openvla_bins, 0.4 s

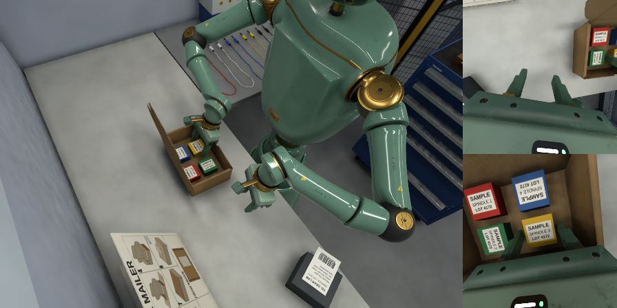R -126 -29 1094, -39 62 68, -50 -76 41, 68. L 45 134 845, -32 52 79, -20 -86 48, 51. Base. Camera 945, 10 -53 -84

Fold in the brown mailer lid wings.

131 93 67 127 121 119 0 99 113 116 133 146 181 117 128 128 128
